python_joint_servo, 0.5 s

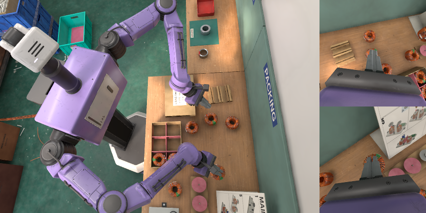R joints 93 23 65 88 27 70 74, 650 -88 145, 68 -8 -73, -12 -99 0, 4. L joints 95 62 68 128 21 69 57, 519 188 178, 64 -8 -76, -12 -99 0, 0. Torso joints 813. Base. Camera 582 -177 1165, -26 27 -92, 92 35 -16
right.servo_j([1.630, 0.399, 1.129, 1.542, 0.469, 1.222, 1.297])
right.gripper.move(0.004)
left.servo_j([1.657, 1.074, 1.186, 2.229, 0.369, 1.212, 1.000])
left.gripper.move(0.000)
torso.move(0.813)
base.move(0.000, 0.000, 0.000)

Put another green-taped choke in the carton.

right.servo_j([1.716, 0.398, 1.050, 1.971, 0.282, 1.530, 1.529])
right.gripper.move(0.009)
left.servo_j([1.657, 1.075, 1.186, 2.230, 0.368, 1.213, 1.001])
